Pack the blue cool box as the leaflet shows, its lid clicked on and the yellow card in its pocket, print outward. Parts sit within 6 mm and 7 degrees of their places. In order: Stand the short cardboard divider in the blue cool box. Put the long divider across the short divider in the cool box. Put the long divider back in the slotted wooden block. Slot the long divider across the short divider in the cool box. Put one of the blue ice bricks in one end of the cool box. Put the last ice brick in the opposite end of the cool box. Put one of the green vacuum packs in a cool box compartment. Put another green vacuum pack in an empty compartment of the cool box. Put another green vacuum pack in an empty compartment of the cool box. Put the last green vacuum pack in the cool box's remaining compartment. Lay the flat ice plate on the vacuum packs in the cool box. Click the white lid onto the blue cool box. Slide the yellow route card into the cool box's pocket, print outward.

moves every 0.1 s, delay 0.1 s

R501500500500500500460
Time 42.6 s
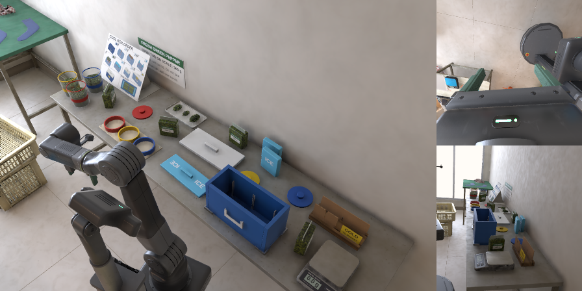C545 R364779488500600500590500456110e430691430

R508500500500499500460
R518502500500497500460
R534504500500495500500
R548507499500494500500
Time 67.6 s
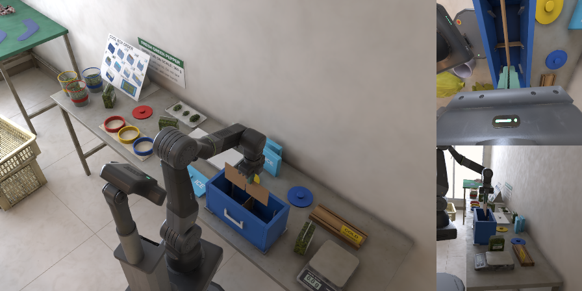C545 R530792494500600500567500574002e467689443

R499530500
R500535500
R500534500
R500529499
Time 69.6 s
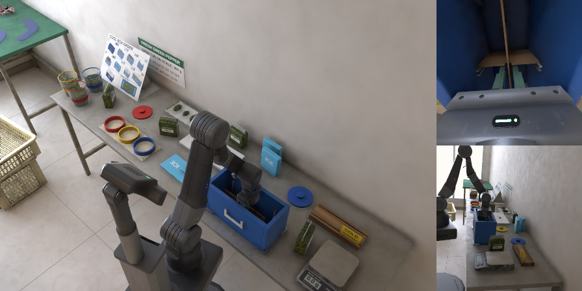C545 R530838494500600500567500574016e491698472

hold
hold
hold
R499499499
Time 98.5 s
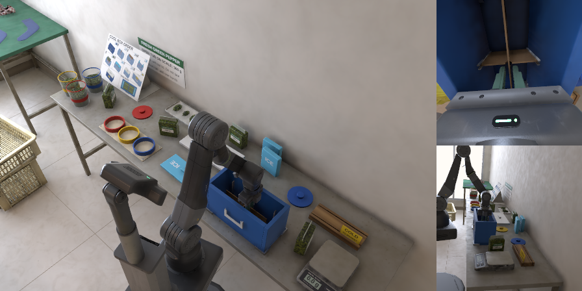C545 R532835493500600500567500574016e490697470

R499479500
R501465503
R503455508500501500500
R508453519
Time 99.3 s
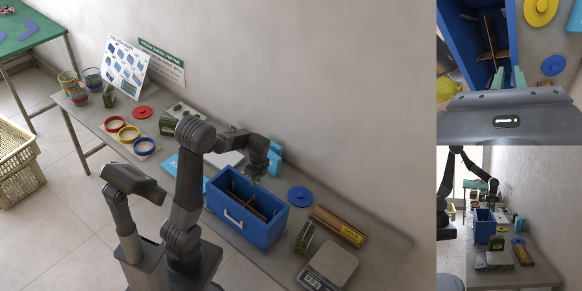C545 R538808509500600500569500572032e481693461

R523504554500502500500
R523507554501502500500
R523506554501503500500
R522506553
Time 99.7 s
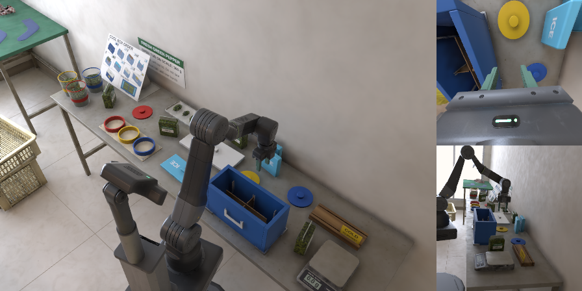C545 R549809533500600500572501570049e490700478

R522507553501502499500
R523506553501502499500
R522507551501502500500
R519516545501502500500
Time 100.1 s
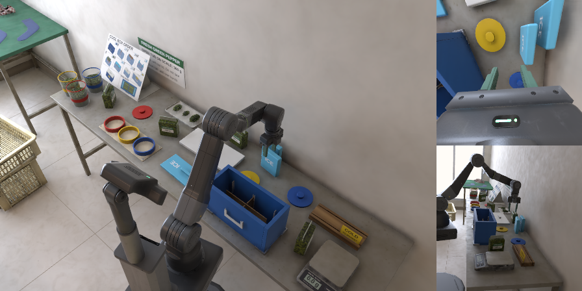C545 R559812558500600500574500567049e499712495

R515524536501502500500
R508524520
R502520506
R500510500
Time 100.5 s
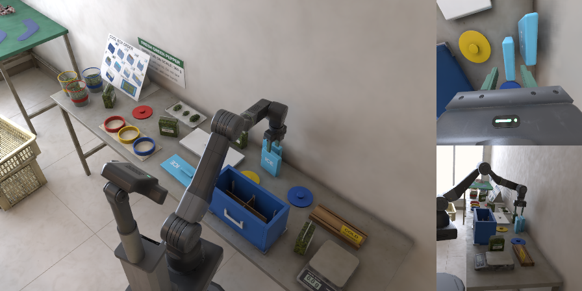C545 R564822571499600500575501566049e506726508

R500503499500500499500
hold
hold
R499506499500501500500
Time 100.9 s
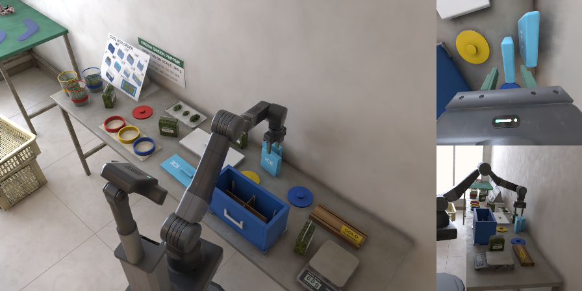C545 R564824571500600500575500566049e506727509

R499513499
R499516500500501500500
R499514500501501500460
R499508499501500500460
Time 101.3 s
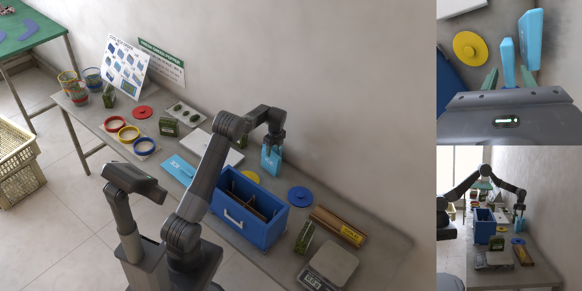C545 R564830571500600500576500564049e507729510

R499503499500500500460
R499500499500500500466
hold
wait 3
R499491499
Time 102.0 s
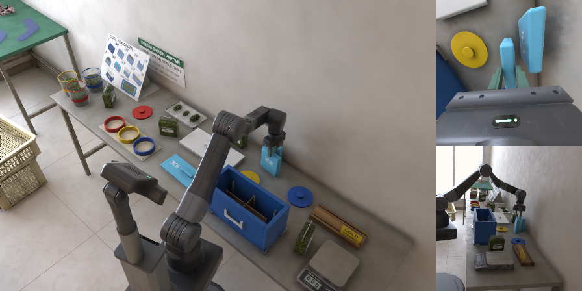C545 R564831571500600500576500564028e508730510

R499479499
R500460500
R500446499
R499439499
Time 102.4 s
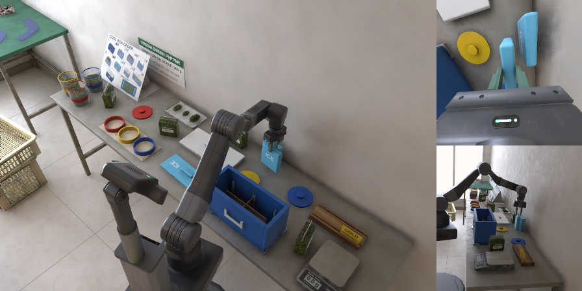C545 R564820571500600500576500565028e506726508

R499438498500501500500
R498439491500504500500
R498441482500507499500
R496448469500513499500
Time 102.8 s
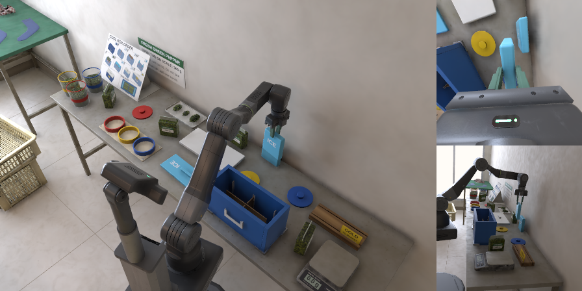C545 R564793568500600500579500561028e503719502

R494458458500518500500
R493472448500521500500
R492485442500524500500
R492494439500525500500
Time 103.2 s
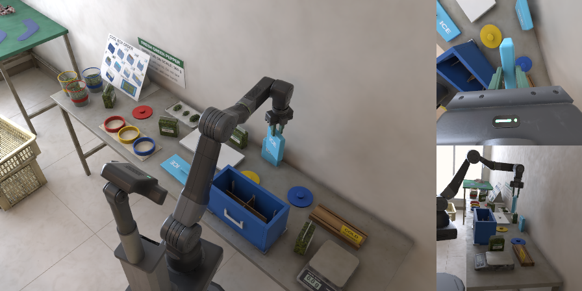C545 R562778549500600500593500536028e497706487

R492499440500525500500
R492501440500525500500
R492501440500525500500
R491500440500526500500
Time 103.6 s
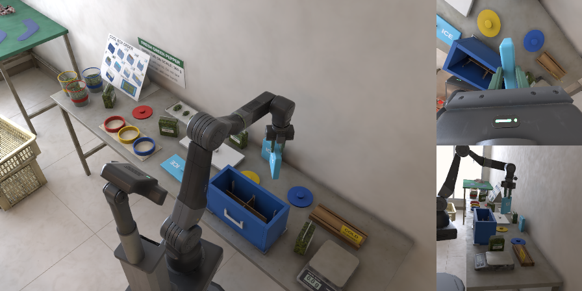C545 R559778522501600501600499498028e489696468

R491500440500526501500
R492500440500525501500
R492501440499525500500
R492501442499524500500
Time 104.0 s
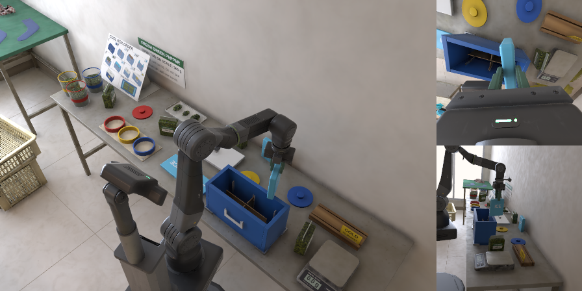C545 R556779495500600501591500459028e480691453

R493500447500522500500
R495499460500517500500
R496499474499511500500
R498499488499505500500
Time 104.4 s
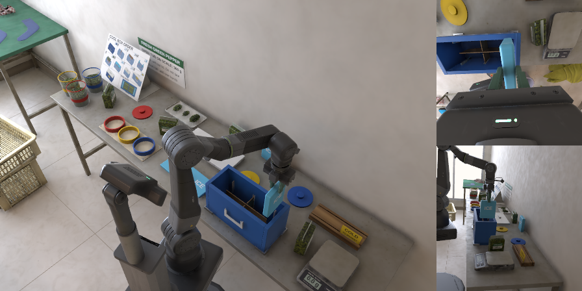C545 R553780474500600501575500434028e472689444

hold
hold
hold
hold
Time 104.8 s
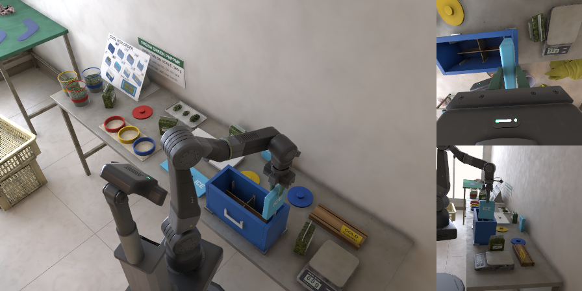C545 R553780473500600500574500432028e471689443

R499506500
R499514500
R500522500
R500527500501500500500
R500528500
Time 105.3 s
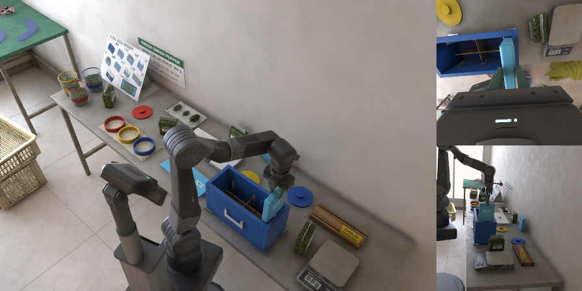C545 R553786473500600500574500432028e474689445

R500526499
R499521499
R499517500
R499517500
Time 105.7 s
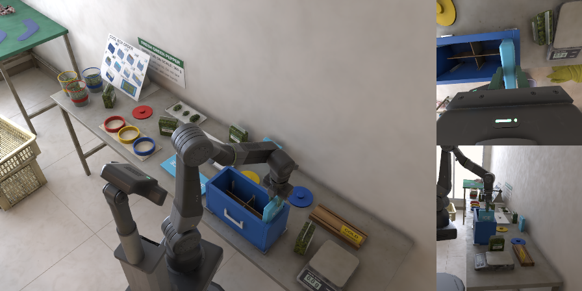C545 R554798472500600501574500432028e479690448

R499519500
R499521500
R499522500
R498518500
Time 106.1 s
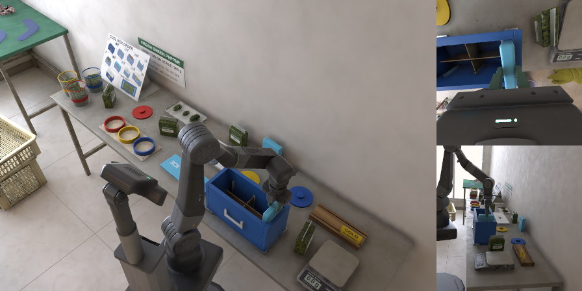C545 R554808473500600501574500432028e484692451

R499513500500500500512
R499506499
R499501499
hold
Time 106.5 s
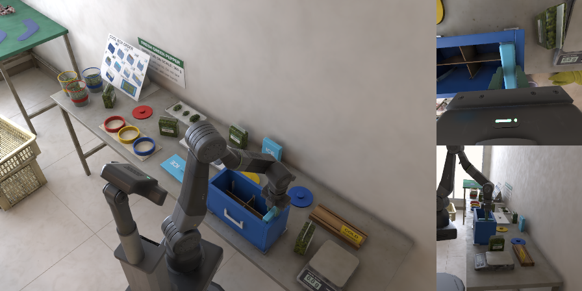C545 R554814473500600501574500432028e488693453

hold
hold
hold
hold
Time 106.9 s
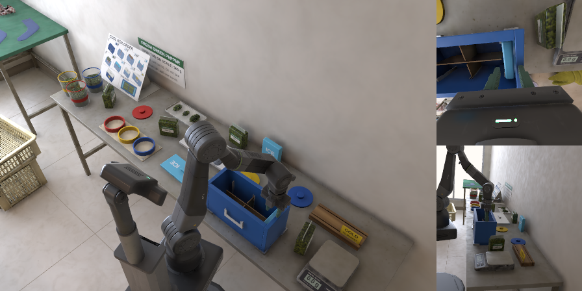C545 R554814472500600501574500432040e488693453

hold
hold
R500496510499496499528
R501492522499491499500
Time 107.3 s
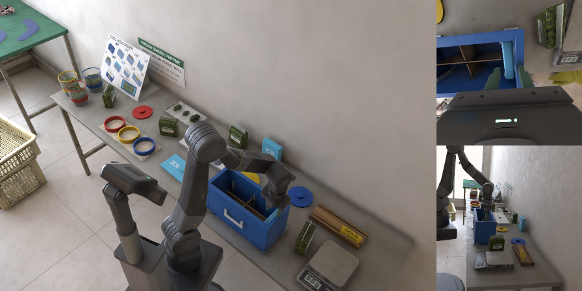C545 R554814472500600501574500432040e488693453

R503486538500486499500
R505482550500481499500
R506479557499478499500
R506479560499477499500
